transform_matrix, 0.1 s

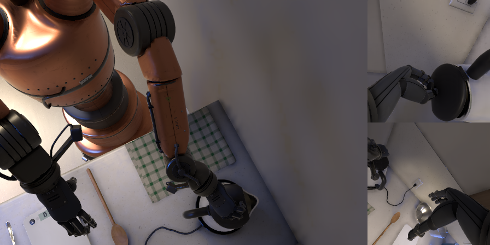R 583 -23 456, 0 0 -100, 100 0 0, 81, tips 13 -10 103, 18 89 104, 3 90 105, -11 90 102. L 732 274 257, 21 48 -85, -97 -3 -25, 13, tips 13 -30 103, 17 -55 105, 3 -55 106, -10 -49 102. Camera 688 159 1102, -24 12 -96, 44 90 0
right matrix: 0.000 1.000 0.000 0.583 1.000 0.000 0.000 -0.023 0.000 0.000 -1.000 0.456; gripper: 0.081; thumb: 0.013 -0.010 0.103; index: 0.018 0.089 0.104; middle: 0.003 0.090 0.105; ring: -0.011 0.090 0.102
left matrix: 0.148 -0.968 0.205 0.732 -0.876 -0.032 0.481 0.274 -0.459 -0.251 -0.853 0.257; gripper: 0.013; thumb: 0.013 -0.030 0.103; index: 0.017 -0.055 0.105; middle: 0.003 -0.055 0.106; ring: -0.010 -0.049 0.102

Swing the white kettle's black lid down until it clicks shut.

right matrix: 0.000 1.000 0.000 0.583 1.000 0.000 0.000 -0.022 0.000 0.000 -1.000 0.456
left matrix: 0.131 -0.980 0.150 0.734 -0.923 -0.066 0.378 0.282 -0.361 -0.188 -0.913 0.244; gripper: 0.000; thumb: 0.014 -0.037 0.101; index: 0.017 -0.049 0.104; middle: 0.003 -0.050 0.103
